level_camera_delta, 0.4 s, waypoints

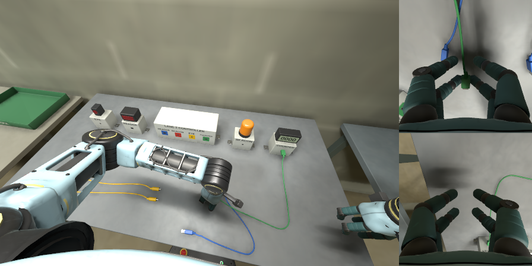R 427 497 73, 0 100 0, -98 0 20, 24, tips 19 -20 131, 19 20 131, -19 19 131, -19 -19 131. L 50 578 180, 3 100 9, -59 9 -80, 23, tips 19 20 131, 19 -20 131, -19 -12 130, -19 14 130. Base. Head 12 50. Camera 637, 0 77 64, 100 0 0

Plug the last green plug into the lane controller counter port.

R500500500500500500501t500500500i500500500m500500500r500501500 L474498621511591496500i500501500m500546458r500454458 B500500500 E499500
